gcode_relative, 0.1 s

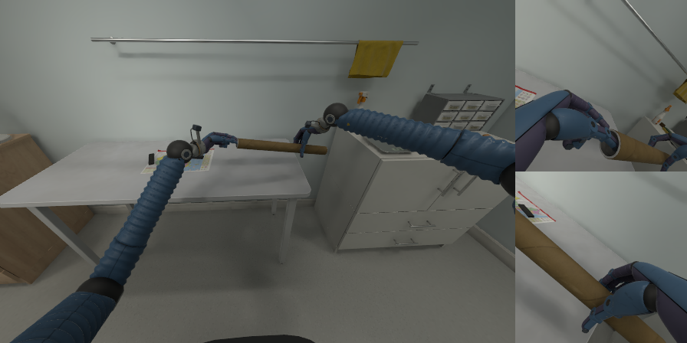R 872 -249 141, -4 26 -96, 98 19 1, 42, tips 10 14 145, 22 71 143, 6 71 143, -11 73 138. L 840 45 215, 18 -97 -19, -98 -18 0, 6, tips 15 -25 144, 15 -60 142, 5 -34 81, -9 -32 70. Camera 155 -7 541, 81 -5 -58, -6 -100 1

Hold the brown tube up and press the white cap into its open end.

T1 G91 G1 X-0.4 Y1.6 Z0.4 A0.0 B0.0 C0.0 S8.0
T2 G91 G1 X0.0 Y-1.8 Z-0.4 A0.0 B0.0 C0.0 S8.1
